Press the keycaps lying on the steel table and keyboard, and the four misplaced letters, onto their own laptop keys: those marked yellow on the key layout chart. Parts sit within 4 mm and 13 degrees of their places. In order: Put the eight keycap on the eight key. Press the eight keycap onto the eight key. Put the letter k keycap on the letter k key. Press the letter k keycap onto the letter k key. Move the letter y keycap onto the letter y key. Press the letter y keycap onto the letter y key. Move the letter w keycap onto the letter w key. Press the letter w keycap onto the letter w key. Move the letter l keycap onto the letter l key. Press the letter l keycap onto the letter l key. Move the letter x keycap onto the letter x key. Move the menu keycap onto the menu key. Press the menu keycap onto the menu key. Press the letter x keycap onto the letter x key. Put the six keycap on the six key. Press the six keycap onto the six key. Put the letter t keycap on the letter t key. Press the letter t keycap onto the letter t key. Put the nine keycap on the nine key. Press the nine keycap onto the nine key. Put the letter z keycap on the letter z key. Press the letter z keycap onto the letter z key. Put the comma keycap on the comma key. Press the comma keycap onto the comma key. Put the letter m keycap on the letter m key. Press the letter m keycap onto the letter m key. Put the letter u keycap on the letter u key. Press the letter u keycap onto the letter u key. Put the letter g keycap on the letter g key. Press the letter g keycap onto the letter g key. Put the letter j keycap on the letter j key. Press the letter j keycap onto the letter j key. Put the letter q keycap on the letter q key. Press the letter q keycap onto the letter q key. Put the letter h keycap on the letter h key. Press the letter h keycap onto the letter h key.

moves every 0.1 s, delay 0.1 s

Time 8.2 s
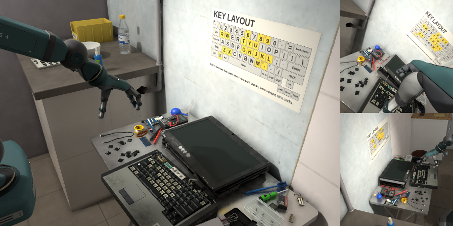C531 R459610441500600501585500553096t515488623i521606624m504606625e368524378

hold
R500499500
R500495500e500496500
R500491500e500490500
R500487500e500485500
R500483500e500482500
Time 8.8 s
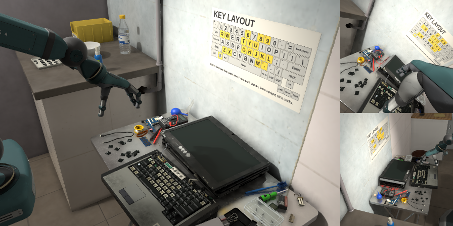C531 R459608441500600501585500553096t515488623i521606624m504606625e368522378

R500479500e500480500
R500476500e499479499
R500474500e498479499
R500477500e499479499
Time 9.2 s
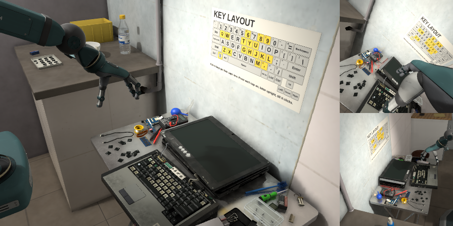C531 R459599441500600501585500553096t515488623i521606624m504606625e368514378

R500478500e500480500
R500480500e500480500
R500480500e500480500
R500480500e500480500
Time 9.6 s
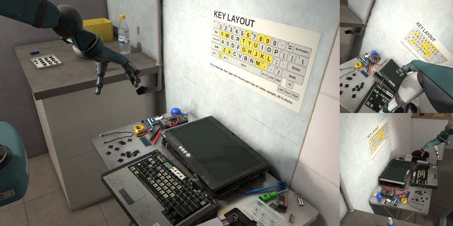C531 R459589441500600501585500553096t515488623i521606624m504606625e367505378

R500480500e500480500
R500481500e501480500
R500480500e500480500
R500480500e500480500
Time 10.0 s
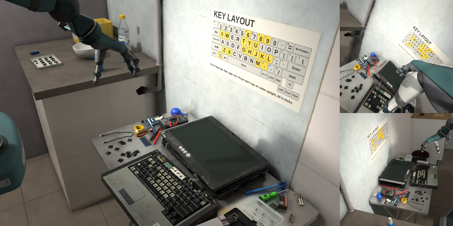C531 R459580441500600501585500553096t515488623i521606624m504606625e367496378

R500481499e501480500
R500480499e500479500
R501479500e500479500
R500480500e501480500
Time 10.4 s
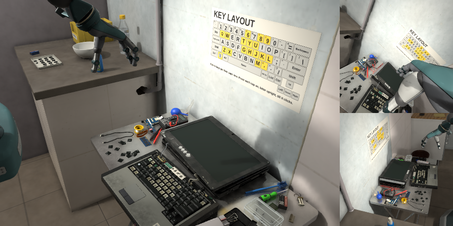C531 R459571441500600500585500553096t515488623i521606624m504606625e367487378

R500480500e500480500
R500479500e500480500
R500480500e500480500
R500481500e500480500
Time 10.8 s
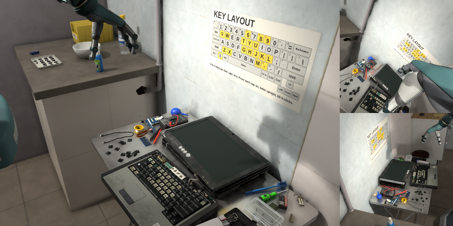C531 R459562441500600500585500553096t515488623i521606624m504606625e367478378

R500481500e501480500
R500479500e500480500
R500480500e500480500
R500480500e500480500
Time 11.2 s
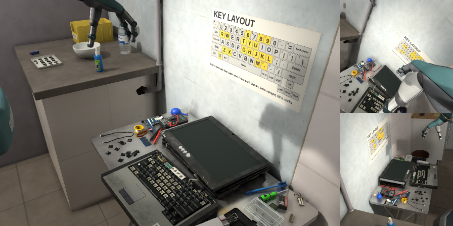C531 R459553441500600500585500553096t515488623i521606624m504606625e367469378

R500480500e500480500
R500482500e501480501
R500486500e503479502
R500490500e502484501
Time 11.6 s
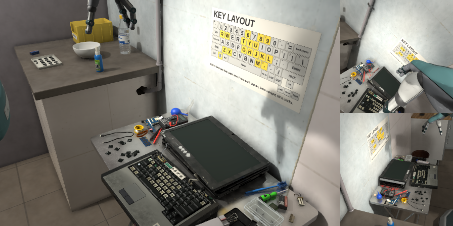C531 R459544441500600500585500553096t515488623i521606624m504606625e367460378

R500495500e501493501
hold
hold
R490530509498496503500
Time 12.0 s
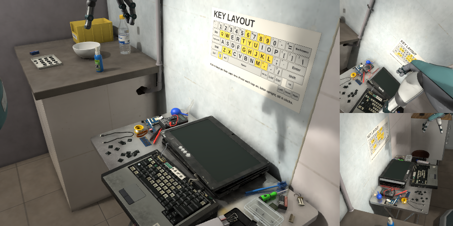C531 R459542441500600500585500553096t515488623i521606624m504606625e368456379

R480561519496492506500
R477573523495490507500
R475573523494490507500
R472573521494490506500
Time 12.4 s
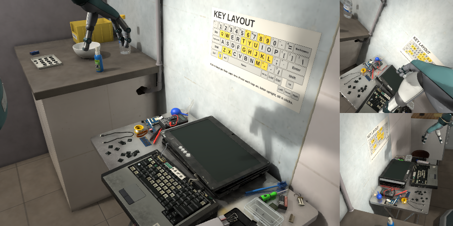C531 R453563447493600495579509561096t515488623i521606624m504606625e380455386

R471573520495490506500
R470574519494490506500
R470574519494490506500
R469574518494490505500
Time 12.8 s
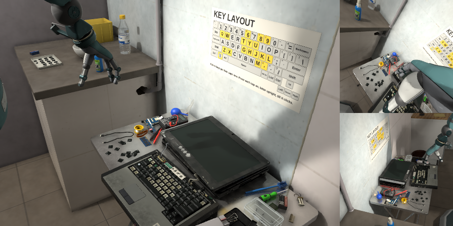C531 R441595455485597484567522571096t515488623i521606624m504606625e402461409

R470569515494490505500
R480543509
R491515503500498501500
R497501500
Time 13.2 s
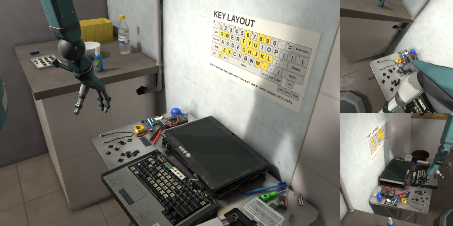C531 R431622460481594473556533576096t515488623i521606624m504606625e414477432

hold
R500500501500500500500
hold
B500500498
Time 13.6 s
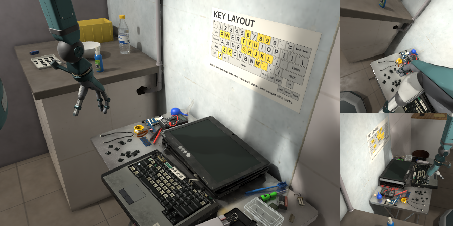C531 R430622460481595474556533576096t515488623i521606624m504606625e414477433

B500500493
B500500486
B500500478
B500500471
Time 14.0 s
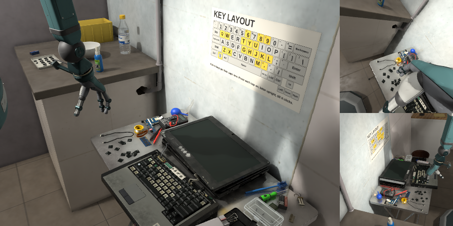C531 R431622459480595474557533575096t515488623i521606624m504606625e415477432

B500500463
B500500457
B500500451
B500500445
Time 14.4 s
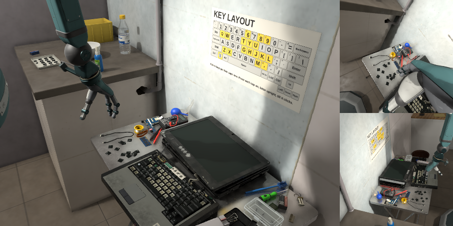C531 R440622452478595476565533569096t515488623i521606624m504606625e421477426

B500500439
R501500499 B500500435
B500500431
B500500427
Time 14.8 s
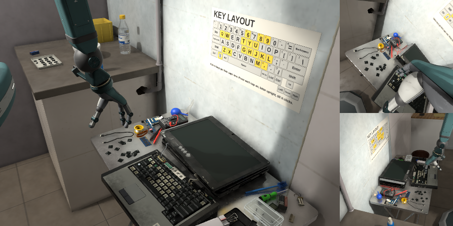C531 R452622437474595481576533556096t515488623i521606624m504606625e429477416

B500500423
B500500421
B500500419
B500500418
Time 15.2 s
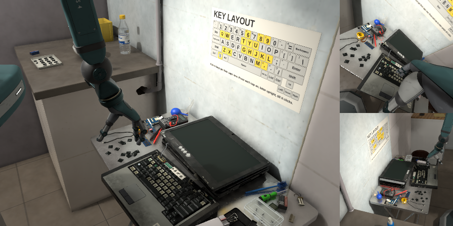C531 R463622416470595487587533537096t515488623i521606624m504606625e436477401

B500500417
B500500417
B500500418
B500500420
